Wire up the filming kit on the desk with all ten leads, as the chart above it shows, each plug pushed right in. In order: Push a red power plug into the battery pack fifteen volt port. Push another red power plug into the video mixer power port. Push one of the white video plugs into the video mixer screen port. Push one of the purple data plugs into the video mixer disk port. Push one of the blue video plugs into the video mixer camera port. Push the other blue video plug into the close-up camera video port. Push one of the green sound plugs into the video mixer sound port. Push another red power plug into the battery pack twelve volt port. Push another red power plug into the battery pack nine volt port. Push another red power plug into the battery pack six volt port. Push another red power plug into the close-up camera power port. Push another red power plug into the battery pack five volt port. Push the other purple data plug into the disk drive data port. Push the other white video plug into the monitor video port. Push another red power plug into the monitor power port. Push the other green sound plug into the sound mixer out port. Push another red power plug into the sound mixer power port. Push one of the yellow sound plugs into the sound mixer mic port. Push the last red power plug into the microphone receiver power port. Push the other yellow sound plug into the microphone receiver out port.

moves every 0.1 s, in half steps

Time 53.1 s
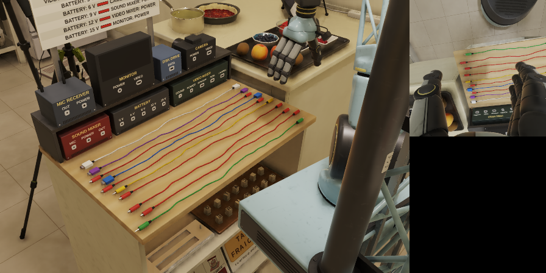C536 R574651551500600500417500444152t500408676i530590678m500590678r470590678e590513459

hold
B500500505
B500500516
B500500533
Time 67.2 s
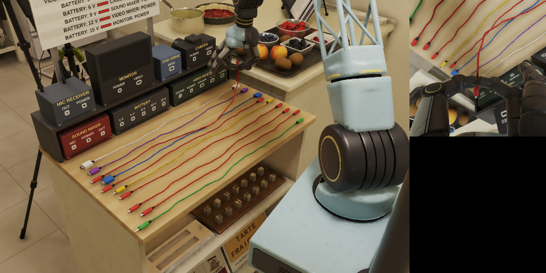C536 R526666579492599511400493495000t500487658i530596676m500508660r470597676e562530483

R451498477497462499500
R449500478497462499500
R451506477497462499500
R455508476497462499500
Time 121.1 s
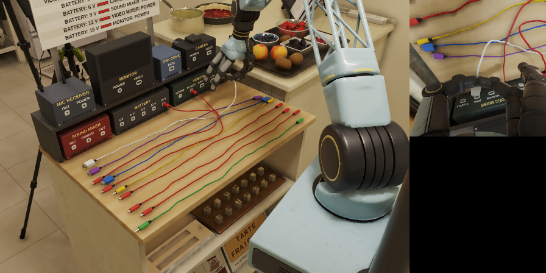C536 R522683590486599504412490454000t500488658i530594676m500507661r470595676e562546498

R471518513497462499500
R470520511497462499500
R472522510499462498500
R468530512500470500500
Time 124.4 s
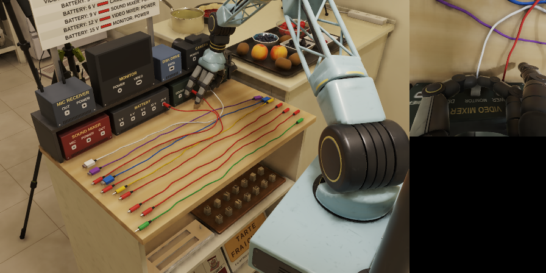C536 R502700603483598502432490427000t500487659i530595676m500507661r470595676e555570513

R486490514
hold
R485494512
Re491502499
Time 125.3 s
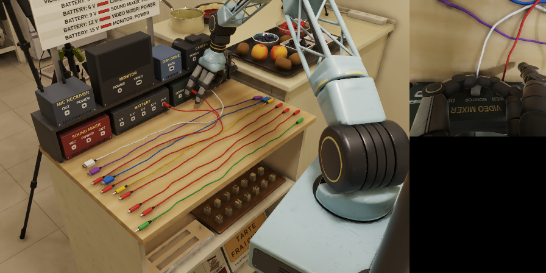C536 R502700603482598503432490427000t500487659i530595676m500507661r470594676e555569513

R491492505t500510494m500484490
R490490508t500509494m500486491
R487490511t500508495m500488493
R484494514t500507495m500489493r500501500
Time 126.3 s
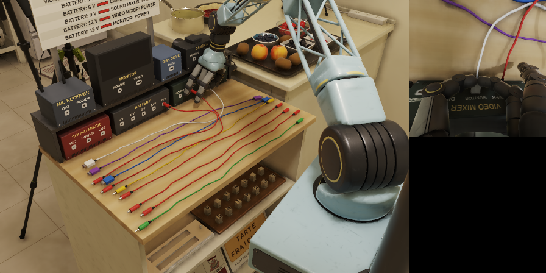C536 R501699603482598503432490427000t500487660i530594676m500508662r470595676e555569513

R496494501i500501500
R498494501t500503497i500509496m500495496r500508496
Rt500498498i500520489m500504498r500519489
R496496501t500495498i500522486m500509499r500522486
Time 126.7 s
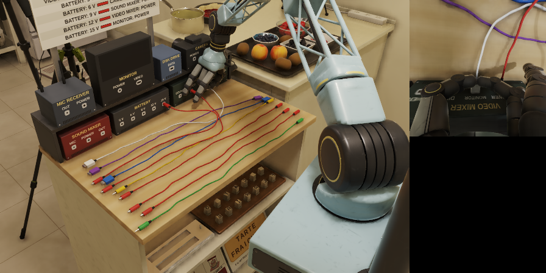C536 R501699603481598504432490427001t500485659i530608670m500509660r470607670e555568513

R499496503t500494499i500521485m500510500r500516489
Rt500495499m500507500r500512491
Rt500496500r500508494
Ri500503498r500506496
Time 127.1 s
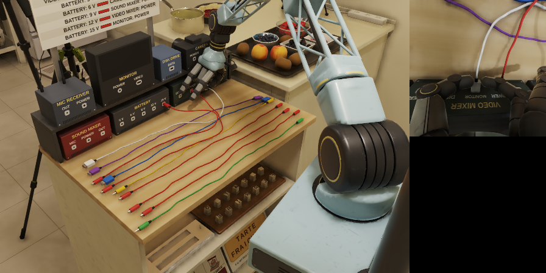C536 R501698604481598504432490427014t500480658i530624658m500517660r470623658e555568513

hold
R501492497r500501499
R507482495t500501500
R513476489r500502498
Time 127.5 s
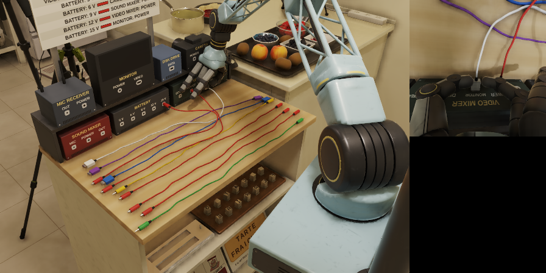C536 R502696603481598504432490427015t500479658i530625657m500518660r470622659e556567512

R520476480r500503497
R531472467500502500500
R542466457500506500500
R549466454500518500500
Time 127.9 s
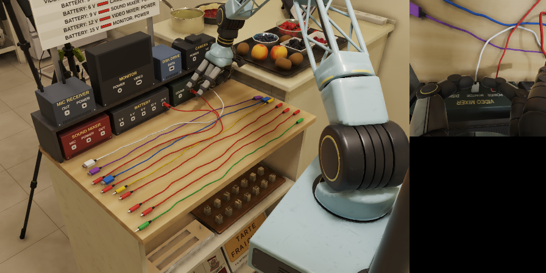C536 R509690596481598505430490429014t500480658i530625657m500518660r470622659e560558507

R549472459498532501500
R545480465498538501500
R542486470500538500500
R538490475500538500500
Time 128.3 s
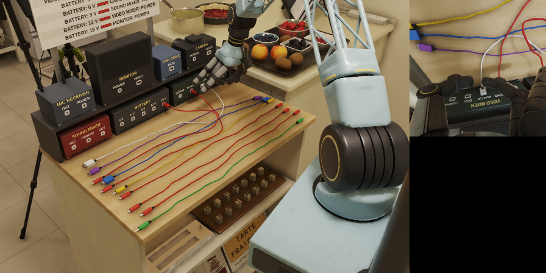C536 R518687589483598510414490450014t500480658i530625657m500518660r470622659e562547499

R536492481500538500500
R533494486500538500500
R529494485499538498500
R528492490499538498500
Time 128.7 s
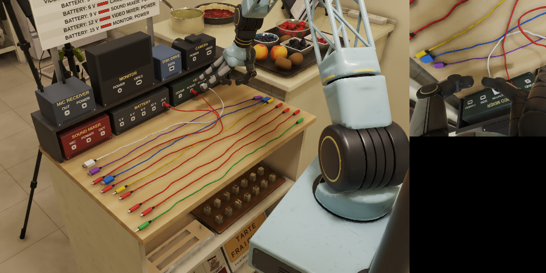C536 R524686587485598514405490472014t500480658i530625657m500518660r470622659e561542494

R528492490500538500500
R530494493500538500500
R526494495500538500500e468486482
R524494496499538498500e464490483
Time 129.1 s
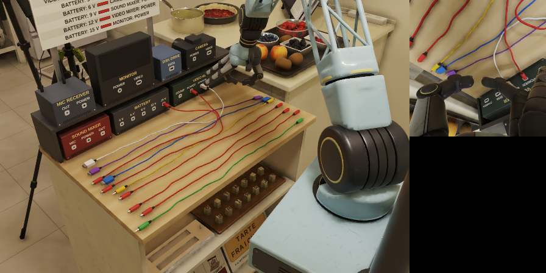C536 R530684585490598517401489503014t500480658i530625657m500518660r470622659e556538490

R524494496499538498500
R527494499499538498500
R523494500502538499500
R522496501502538499500
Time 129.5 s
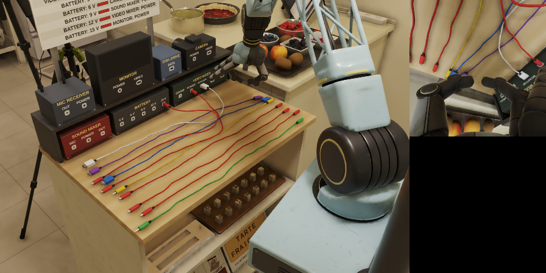C536 R536683585495598520405489530014t500480658i530625657m500518660r470622659e551537488

R522498503499538498500
R523500504499538498500
R520500508499538498500
R520498508502538499500
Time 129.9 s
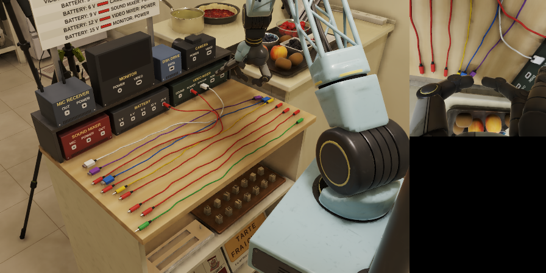C536 R540683586500598520415490552014t500480658i530625657m500518660r470622659e545538487

R517500511502538499500
R517502513500538500500
R516502515499540498500
R516504515499538498500
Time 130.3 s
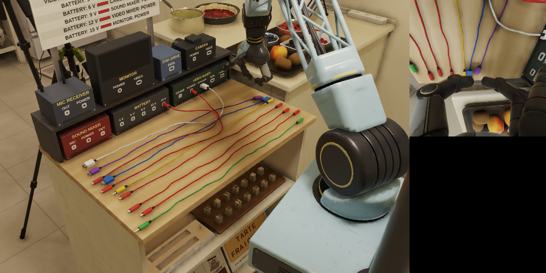C536 R544683589507598519435490576014t500480658i530625657m500518660r470622659e539541487

R514506516499538498500
R513508519500534500500
R508506523502528499500
R500506523502520499500
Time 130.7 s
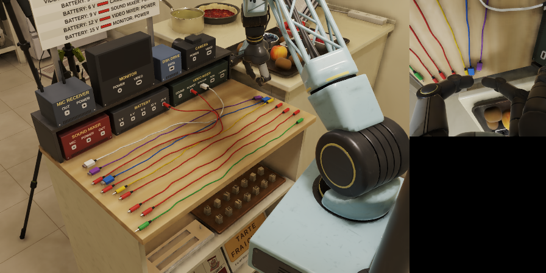C536 R546685593510598517452490587014t500480658i530625657m500518660r470622659e533546490

R493506522500516500500
R495508517
R498508513
R502506506502500499500
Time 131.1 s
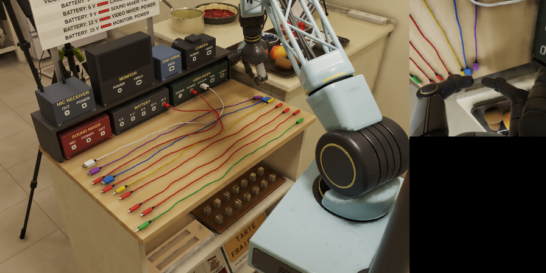C536 R545686596512598516459491591014t500480658i530625657m500518660r470622659e531550492

R501504502
hold
hold
hold
R497512499
